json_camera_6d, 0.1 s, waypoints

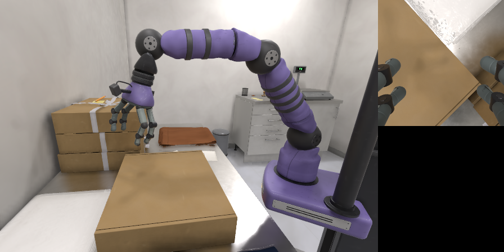R -174 21 527, -29 93 24, -82 -37 44, 87, tips 18 -52 146, 18 51 147, -18 51 147, -18 -51 147. Camera 398, 2 -95 -30
{"arm": {"position": [-0.174, 0.021, 0.527], "rotation": [-0.496, 0.068, -0.866, -0.819, -0.369, 0.440], "gripper": 0.087, "thumb": [0.018, -0.052, 0.146], "index": [0.018, 0.051, 0.147], "middle": [-0.018, 0.051, 0.147], "ring": [-0.018, -0.051, 0.147]}}

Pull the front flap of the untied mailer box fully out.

{"arm": {"position": [-0.213, 0.068, 0.512], "rotation": [-0.739, -0.132, -0.661, -0.570, -0.399, 0.718], "gripper": 0.086, "thumb": [0.018, -0.052, 0.146], "index": [0.018, 0.051, 0.147], "middle": [-0.018, 0.051, 0.147], "ring": [-0.018, -0.051, 0.147]}}
